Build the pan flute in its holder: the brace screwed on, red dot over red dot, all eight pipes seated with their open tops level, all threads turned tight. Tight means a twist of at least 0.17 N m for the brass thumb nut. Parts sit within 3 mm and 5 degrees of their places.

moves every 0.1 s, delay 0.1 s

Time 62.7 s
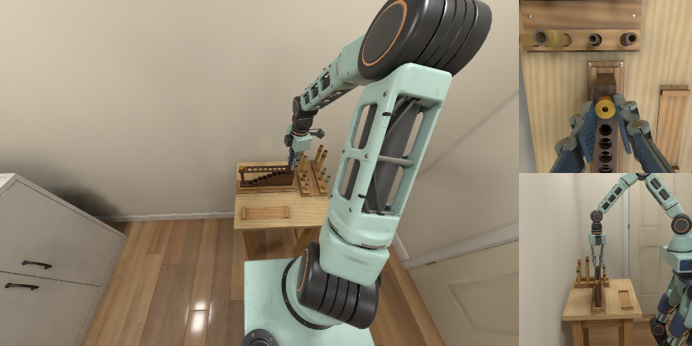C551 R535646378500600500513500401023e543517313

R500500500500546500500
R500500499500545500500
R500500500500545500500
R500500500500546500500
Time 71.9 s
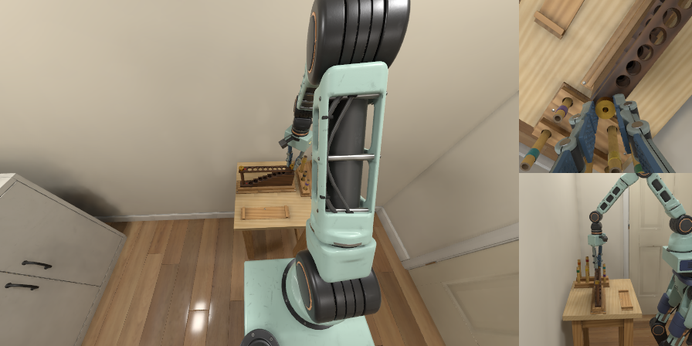C551 R535647378500600500436500577023e523517314

R500500500501558500500
R500500500501558500500
R500500500501559500500
R500500500501558500500
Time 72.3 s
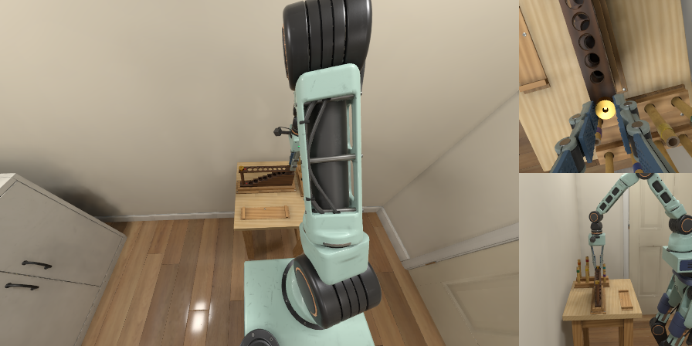C551 R535647377500600500518500598023e516519315

R500500500501558500500
R500500500501558500500
R500500500501557500500e476509502
R500500500500559500500
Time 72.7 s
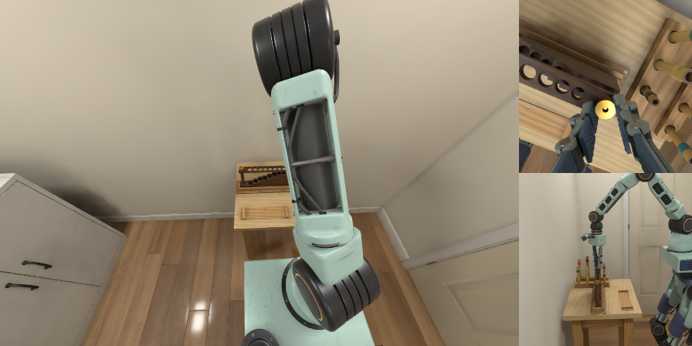C551 R535647377499600500588501548023e507522315

R499500500500553499500
R499500500500544499500
R500500500500531499500
R500500500500514499500
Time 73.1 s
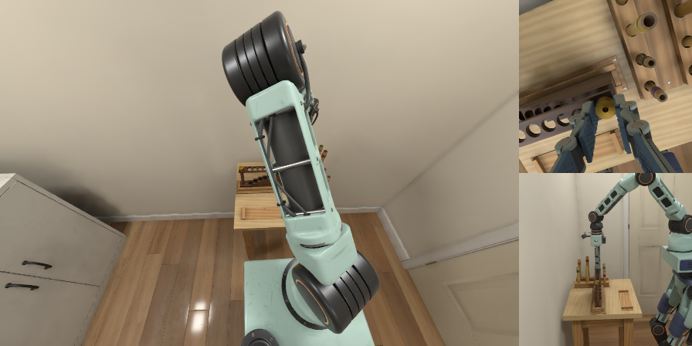C551 R535647378500600500599500484023e499525316

hold
hold
R500500500500499500511
hold
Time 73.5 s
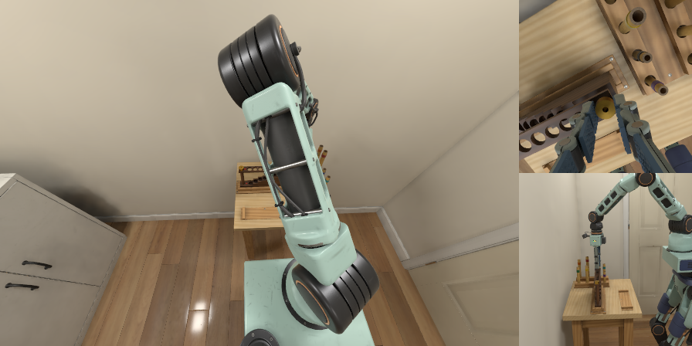C551 R535647378500600500598500482026e499526316

hold
hold
R500500500500496500500
R500500500500476500500
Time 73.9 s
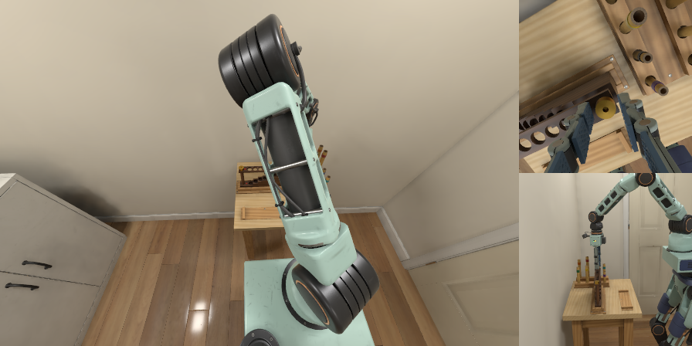C551 R535647378500600500599500484034e499525316

R501500500500454499500
R501500500500444499500
R500500500499443500500
R500500499499442500500
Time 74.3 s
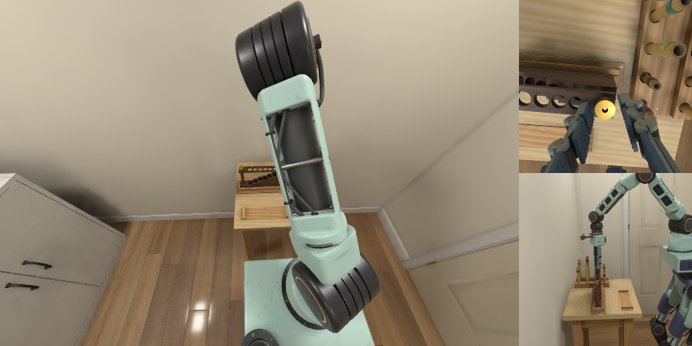C551 R535647378500600500582500558034e507522316

R500500500499442500500
R500500500499443500500
R500500500500442500500
R500499500500442500500
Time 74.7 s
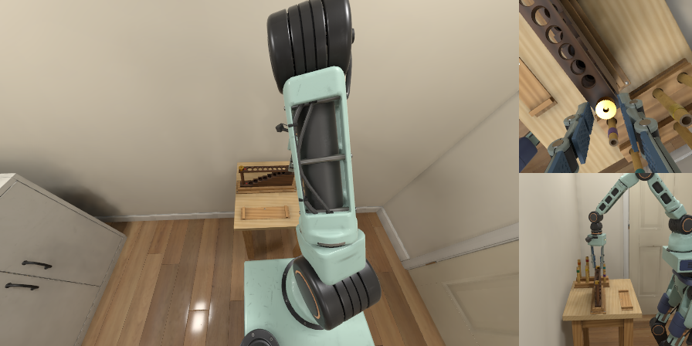C551 R535647378500600500507500600034e516519315

R500499500499443500500
R500500500499442500500
R500500500500442500500
R500500500500442500500
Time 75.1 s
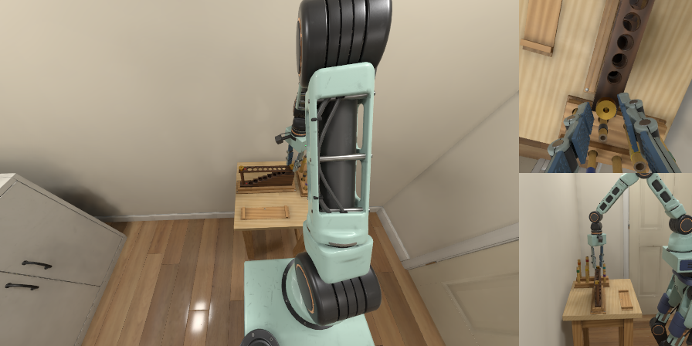C551 R535647378500600500428500569034e524517314

R500500500499443499500
R500500500499442499500
R500500500500441500500
R500500500500442500500
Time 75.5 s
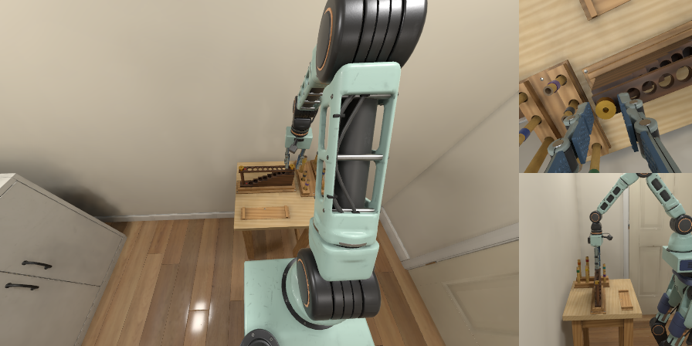C551 R535647378500600500401500488034e531516314

R500500500499443500500
R500500500499442500500
R500500500499442500500
R500500499500443500500
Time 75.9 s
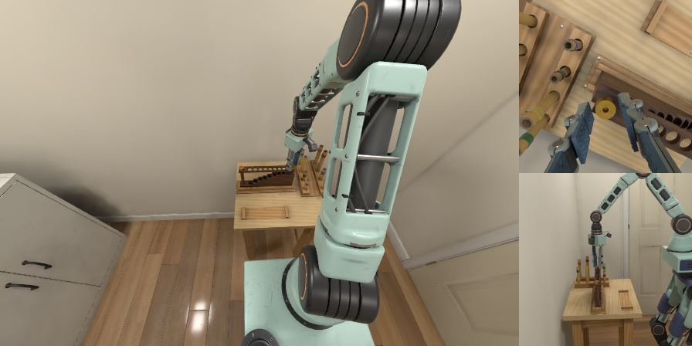C551 R535647378500600500445500416034e539517314

R500500500500442500500
R500501500500442499500
R500501500500443499500
R500500500499443500500
